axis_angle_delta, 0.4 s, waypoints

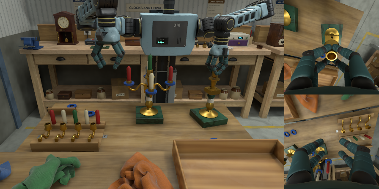R 534 -310 367, 0 0 -100, -21 -98 0, 38, tips 18 -27 131, 19 27 131, -19 27 131, -19 -26 131. L 361 187 274, -1 -1 -100, -21 98 0, 0, tips 19 8 130, 19 -7 130, -19 -7 130, -19 5 130. Base. Camera 1268 -244 574, -91 7 -42, 8 100 1

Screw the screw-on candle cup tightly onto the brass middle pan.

right position: 0.0 0.0 0.0; rotation: -0.15 -0.98 -0.11 0.1; index: 0.0 0.1 0.0; middle: 0.0 0.0 0.0; ring: 0.0 0.0 0.0
left position: 0.0 0.0 -0.2; rotation: -0.01 -0.01 -1.00 3.6; gripper: 0.0; thumb: -0.1 -0.7 -0.3; index: 0.0 1.2 -0.6; middle: 0.0 1.2 -0.6; ring: 0.0 -1.3 -0.7
base: 0.0 0.0 0.0
